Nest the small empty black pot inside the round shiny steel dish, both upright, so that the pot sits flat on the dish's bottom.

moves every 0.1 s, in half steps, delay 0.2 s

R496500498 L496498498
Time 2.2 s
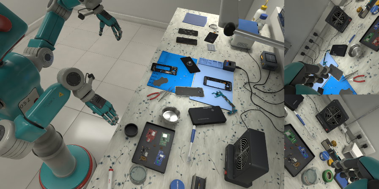C549 R476622331500600500595500467063t510492581i514569582m503570583r492570580l481569568e424605300 L472598408500600500405500532063t510508581i514431582m503430583r492430580l481431568e417588441

hold
Lr500507501l500501501
L497500500i501500500m501500500r500528496l501516505
R497498500 Li502500500r501542478l504536497
Lr502535465l505541479
Lm501500500r501517471l504527470
Lr500503485l501508475
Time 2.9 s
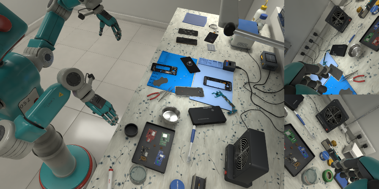C549 R476622331500600500595500467063t510492581i514569582m503570583r492570580l481569568e424605300 L472598408500600500405500532063t510508581i515431582m503430583r492457576l483448572e417588441

Lr500500496l500500488
hold
L494510500r500500498l500500498
L496530501500498500500
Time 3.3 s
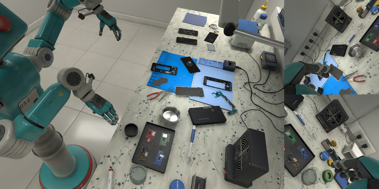C549 R476622331500600500595500467063t510492581i514569582m503570583r492570580l481569568e424605300 L472598408500600500405500532063t510508581i516431582m504430583r493474547l486474542e417588441

L497556503500496500500
L498580504500496500500r500500499
L500588503500496500500r500500499
L502580499
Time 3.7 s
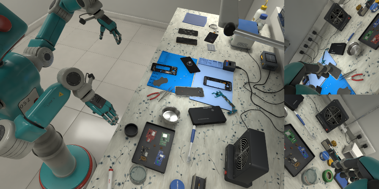C549 R476622331500600500595500467063t510492581i514569582m503570583r492570580l481569568e424605300 L472605409500600500405500531063t510508581i516431582m504430583r493474545l486474540e417593444

L503570495502500499500r500500499e543606500
L506574492502498499500e552628484
L513590491500494500500e533620477
L522598486500494500500
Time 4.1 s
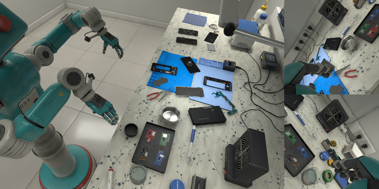C549 R476622331500600500595500467063t510492581i514569582m503570583r492570580l481569568e424605300 L474622408500600500405500530063t510508581i516431582m504430583r493474544l486474540e423612447

L530598479500494500500
L540590473500494500500
L549584465500494500500e529542467
L560574459e542554448
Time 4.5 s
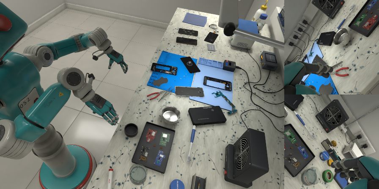C549 R476622331500600500595500467063t510492581i514569582m503570583r492570580l481569568e424605300 L479642405500600500403500526063t510508581i516431582m504430583r493474544l486474540e427631443

L566564451499496498500
L569552445499494498500
L574542442
L577530439502496499500
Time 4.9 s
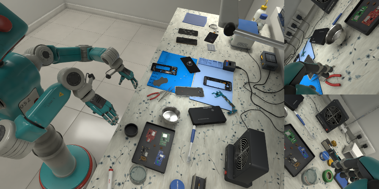C549 R476622331500600500595500467063t510492581i514569582m503570583r492570580l481569568e424605300 L492658397500600500403500522063t510508581i516431582m504430583r493474544l486474540e435641433

L578522438502496499500
L572514443500496500500
L563508451500496500500
L547504462499496498500
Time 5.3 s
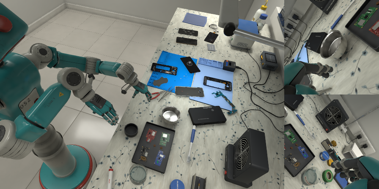C549 R476622331500600500595500467063t510492581i514569582m503570583r492570580l481569568e424605300 L508665384500600500402500519063t510508581i516431582m504430583r493474544l486474540e446643415

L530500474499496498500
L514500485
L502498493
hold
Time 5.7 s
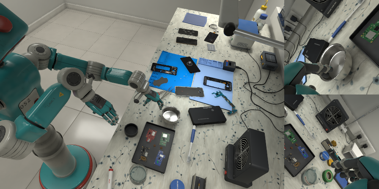C549 R476622331500600500595500467063t510492581i514569582m503570583r492570580l481569568e424605300 L520667376500600500401500517063t510508581i516431582m504430583r493474544l486474540e452637400

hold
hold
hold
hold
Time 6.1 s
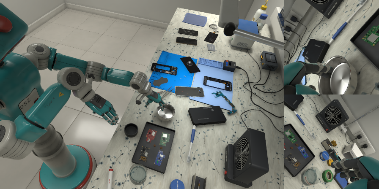C549 R476622331500600500595500467063t510492581i514569582m503570583r492570580l481569568e424605300 L521667375500600500401500516063t510508581i516431582m504430583r493474544l486474540e453635398

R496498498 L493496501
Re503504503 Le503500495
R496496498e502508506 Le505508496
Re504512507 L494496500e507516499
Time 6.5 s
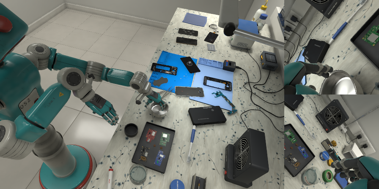C549 R476622331500600500595500467063t510492581i514569582m503570583r492570580l481569568e424605300 L521667375500600500401500516063t510508581i516431582m504430583r493474544l486474540e453635398

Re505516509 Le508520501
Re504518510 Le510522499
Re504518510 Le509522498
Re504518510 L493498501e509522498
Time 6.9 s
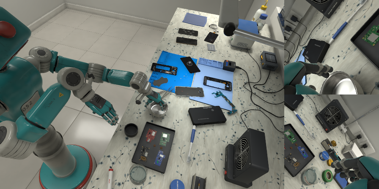C549 R476622331500600500595500467063t510492581i514569582m503570583r492570580l481569568e424607301 L521667375500600500401500516063t510508581i516431582m504430583r493474544l486474540e454639399

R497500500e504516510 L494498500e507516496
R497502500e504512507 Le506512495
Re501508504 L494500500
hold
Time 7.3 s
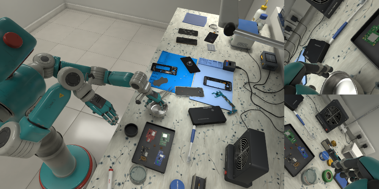C549 R476622331500600500595500467063t510492581i514569582m503570583r492570580l481569568e425610303 L521667375500600500401500516063t510508581i516431582m504430583r493474544l486474540e455644400

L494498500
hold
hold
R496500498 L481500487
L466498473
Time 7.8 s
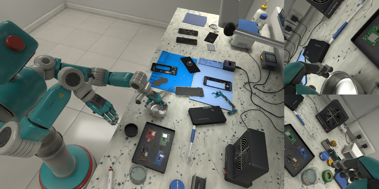C549 R476622331500600500595500467063t510492581i514569582m503570583r492570580l481569568e425611304 L521667375500600500401500516063t510508581i516431582m504430583r493474544l486474540e456646400

L448498458
L434498446500498500500
L426502439
L426504439
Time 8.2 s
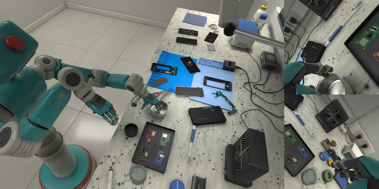C549 R476622331500600500595500467063t510492581i514569582m503570583r492570580l481569568e425611303 L515667370500600500401500516063t510508581i516431582m504430583r493474544l486474540e454649401

L434508446
L448508455
L463508469
L475506480
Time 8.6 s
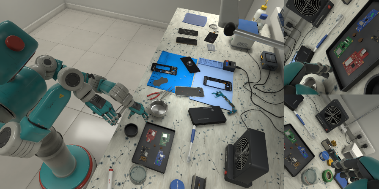C549 R476622331500600500595500467063t510492581i514569582m503570583r492570580l481569568e425611303 L501668358500600500401500515063t510508581i516431582m504430583r493474544l486474540e452656398

L487502491
hold
hold
hold
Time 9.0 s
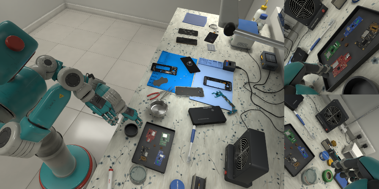C549 R476622331500600500595500467063t510492581i514569582m503570583r492570580l481569568e425611303 L496669353500600500401500515063t510508581i516431582m504430583r493474544l486474540e450658396

L497498500
L494498500
hold
hold
L497498500
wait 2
L497514500
L498532501
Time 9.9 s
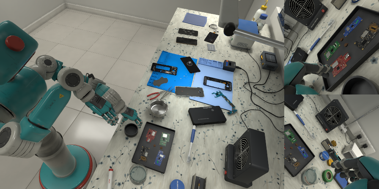C549 R476622331500600500595500467063t510492581i514569582m503570583r492570580l481569568e425611303 L495669353500600500401500515063t510508581i516431582m504430583r493474544l486474540e451658396

L497542503
L497540503
L497530500
L497520500
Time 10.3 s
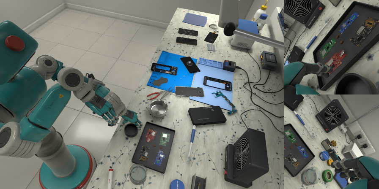C549 R476622331500600500595500467063t510492581i514569582m503570583r492570580l481569568e425611303 L495675353500600500401500515063t510508581i516431582m504430583r493474544l486474540e449661397

hold
hold
hold
L497500500
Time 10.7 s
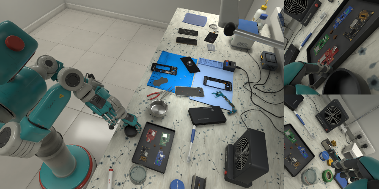C549 R476622331500600500595500467063t510492581i514569582m503570583r492570580l481569568e425611303 L495680353500600500401500515063t510508581i516431582m504430583r493474544l486474540e448663397

L497502500
hold
L497500503
hold
hold
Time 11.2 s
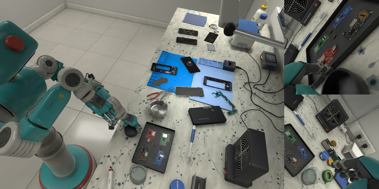C549 R476622331500600500595500467063t510492581i514569582m503570583r492570580l481569568e425611303 L495680353500600500401500515063t510508581i516431582m504430583r493474544l486474540e447663397

Lt500493501i500505501m500506500
Li500507501m500511500
hold
Lt500499500i499500500m499500500
